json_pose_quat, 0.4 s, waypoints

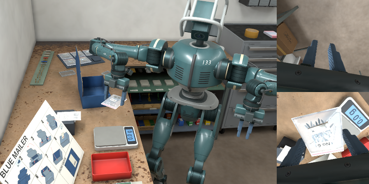R 377 -313 162, 17 -4 -98, 13 99 -1, 81. L 403 290 172, 20 0 -98, 1 100 0, 24. Base. Camera 1492 184 913, -82 -28 -50, -35 93 6
{"right": {"position": [0.377, -0.313, 0.162], "rotation": [0.089, 0.065, 0.994, -0.012], "gripper": 0.081}, "left": {"position": [0.403, 0.290, 0.172], "rotation": [0.103, 0.005, 0.995, -0.001], "gripper": 0.024}, "base": [0.000, 0.000, 0.000]}

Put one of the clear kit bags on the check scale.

{"right": {"position": [0.447, -0.293, 0.145], "rotation": [0.086, -0.159, 0.984, 0.007], "gripper": 0.077}, "left": {"rotation": [0.103, 0.005, 0.995, 0.000]}}
